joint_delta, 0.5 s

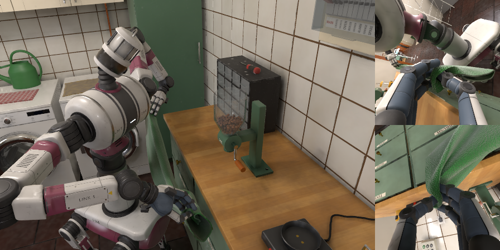R joints 116 71 70 124 -103 -37 -55, 581 -214 950, 54 48 -69, -49 85 21, 1, tips 0 -6 142, 23 6 145, 0 13 147, -23 3 144. L joints 55 147 67 131 -25 -78 -126, 53 342 947, 10 -90 -42, -50 33 -80, 2, tips 0 5 142, 23 -4 144, 0 -14 148, -23 -6 145. Torso joints 153. Camera 920 -774 1640, -44 76 -49, 88 47 -6

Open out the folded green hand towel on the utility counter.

R500499500499500499499499t500508496i500497499m500490497r500499500 L500500501500500500501499t500494497i500501500m500510496r500502500
